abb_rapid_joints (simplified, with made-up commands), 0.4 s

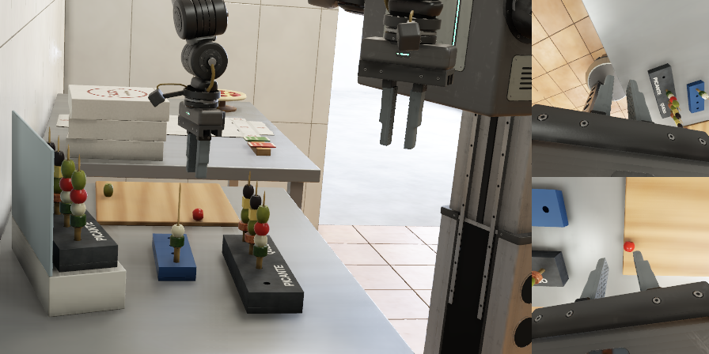R joints 99 40 -123 125 -63 -10 -4, 412 -278 118, 1 0 -100, -9 -100 0, 37. L joints 132 42 -127 129 -66 19 -154, 420 299 299, 0 0 -100, 57 -82 0, 20. Torso joints 842. Camera 1108 1099 490, -51 -83 -24, -86 51 7
T_ROB_R: MoveAbsJ [99.3,39.8,-123.0,125.4,-63.4,-10.0,-3.8], v10, fine, tool0;
T_ROB_R: g_MoveTo 37.0;
T_ROB_L: MoveAbsJ [131.6,42.5,-127.1,129.4,-65.9,18.6,-154.1], v10, fine, tool0;
T_ROB_L: g_MoveTo 20.1;
Set_torso [841.7];

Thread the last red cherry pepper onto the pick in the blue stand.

T_ROB_R: MoveAbsJ [94.1,41.9,-122.1,106.8,-62.4,15.2,-4.7], v200, fine, tool0;
T_ROB_L: MoveAbsJ [131.6,42.4,-127.0,129.4,-65.9,18.6,-154.0], v10, fine, tool0;
